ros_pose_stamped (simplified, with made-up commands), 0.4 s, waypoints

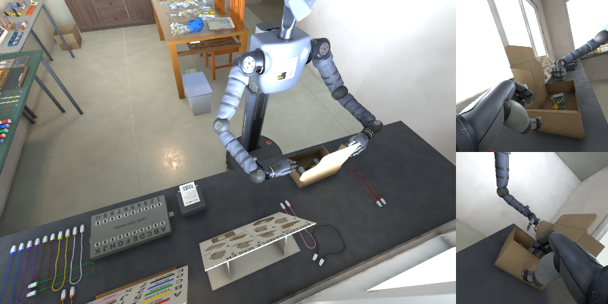R 509 -137 70, 3 67 -74, 0 74 67, 39, tips 16 20 124, 21 73 125, 5 75 125, -13 75 122, -28 76 109. L 540 177 122, -7 -67 -74, -48 67 -56, 38, tips 15 -20 125, 21 -73 126, 4 -74 125, -12 -75 122, -28 -77 109. Base. Camera 929 -693 1012, -55 25 -80, 39 92 2
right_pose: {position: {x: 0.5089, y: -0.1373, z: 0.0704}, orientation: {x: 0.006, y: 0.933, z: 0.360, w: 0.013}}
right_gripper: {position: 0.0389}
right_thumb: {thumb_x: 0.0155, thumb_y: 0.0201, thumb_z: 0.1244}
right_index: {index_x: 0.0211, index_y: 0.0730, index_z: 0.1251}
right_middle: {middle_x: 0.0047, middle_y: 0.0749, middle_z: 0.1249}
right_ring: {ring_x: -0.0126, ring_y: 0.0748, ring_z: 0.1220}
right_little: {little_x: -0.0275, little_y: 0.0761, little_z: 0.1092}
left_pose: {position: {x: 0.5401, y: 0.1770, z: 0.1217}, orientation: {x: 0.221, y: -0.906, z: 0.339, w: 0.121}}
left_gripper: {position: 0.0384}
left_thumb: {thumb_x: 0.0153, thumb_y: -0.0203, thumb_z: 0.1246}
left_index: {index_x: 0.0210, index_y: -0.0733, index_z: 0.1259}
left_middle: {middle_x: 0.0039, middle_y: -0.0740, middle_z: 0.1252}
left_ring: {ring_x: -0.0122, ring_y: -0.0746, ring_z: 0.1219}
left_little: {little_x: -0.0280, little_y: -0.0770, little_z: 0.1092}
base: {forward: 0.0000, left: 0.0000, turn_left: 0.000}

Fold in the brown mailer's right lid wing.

right_pose: {position: {x: 0.5039, y: -0.1371, z: 0.0444}, orientation: {x: 0.007, y: 0.943, z: 0.332, w: -0.002}}
right_gripper: {position: 0.0235}
right_thumb: {thumb_x: 0.0154, thumb_y: 0.0202, thumb_z: 0.1243}
right_index: {index_x: 0.0212, index_y: 0.0720, index_z: 0.1252}
right_middle: {middle_x: 0.0048, middle_y: 0.0504, middle_z: 0.1188}
right_ring: {ring_x: -0.0126, ring_y: 0.0746, ring_z: 0.1220}
right_little: {little_x: -0.0275, little_y: 0.0760, little_z: 0.1092}
left_pose: {position: {x: 0.5220, y: 0.1726, z: 0.1083}, orientation: {x: 0.095, y: -0.934, z: 0.342, w: 0.049}}
left_gripper: {position: 0.0385}
left_thumb: {thumb_x: 0.0155, thumb_y: -0.0199, thumb_z: 0.1246}
left_index: {index_x: 0.0210, index_y: -0.0735, index_z: 0.1259}
left_middle: {middle_x: 0.0039, middle_y: -0.0728, middle_z: 0.1255}
left_little: {little_x: -0.0279, little_y: -0.0771, little_z: 0.1092}
base: {forward: 0.0002, left: 0.0000, turn_left: 0.000}
